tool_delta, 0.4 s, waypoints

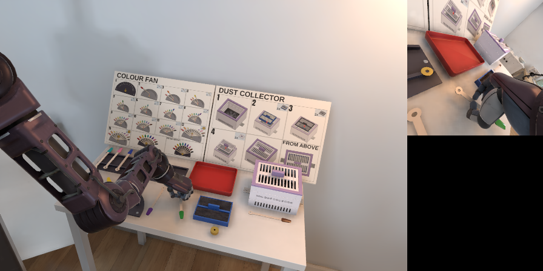R -40 704 702, 0 100 0, 100 0 8, 0, tips 15 29 91, 16 45 92, 5 37 55, -9 34 50, -17 32 46. Base. Camera 722, 3 55 84, 100 -5 0

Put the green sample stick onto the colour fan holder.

R510477473500500459500t501505497i501494497m500500500r500500500l500501500 B500500500
